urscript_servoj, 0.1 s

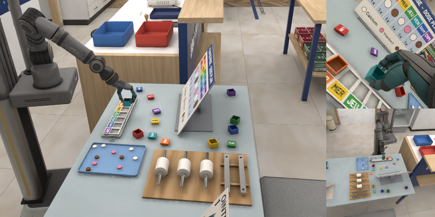R joints 81 36 53 116 -44 10 8, 462 -210 925, 0 1 -100, 99 -14 0, 29, tips 13 18 104, 18 59 105, 3 60 105. Torso joints 582. Base. Camera 570 -1571 1682, 3 86 -51, 100 -7 -5
servoj([1.4187, 0.6203, 0.9167, 2.0306, -0.7730, 0.1805, 0.1322])
rq_move(163)
set_thumb([0.013, 0.018, 0.104])
set_index([0.018, 0.059, 0.105])
set_middle([0.003, 0.060, 0.105])
set_torso([0.582])
set_base([0.000, 0.000, 0.0000])

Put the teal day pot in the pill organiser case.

servoj([1.5229, 0.6520, 0.8955, 2.0270, -0.7767, 0.1675, 0.0809])
rq_move(210)
set_thumb([0.014, 0.034, 0.101])
set_index([0.018, 0.048, 0.102])
set_middle([0.003, 0.055, 0.103])
